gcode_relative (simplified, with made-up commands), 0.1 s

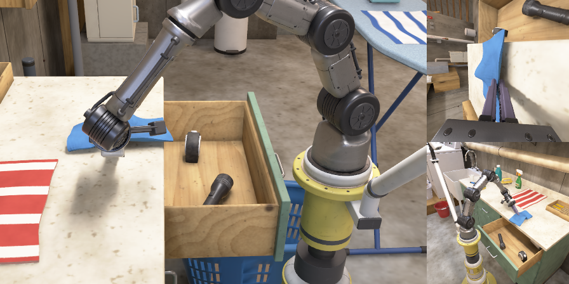R 440 -53 921, 0 -82 -57, 0 57 -82, 5. Camera 346 891 1473, -9 -86 -51, -100 8 4

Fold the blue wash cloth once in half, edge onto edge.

G91 G1 X-0.2 Y6.5 Z5.0 A0.7 B0.1 C0.0 S22.0
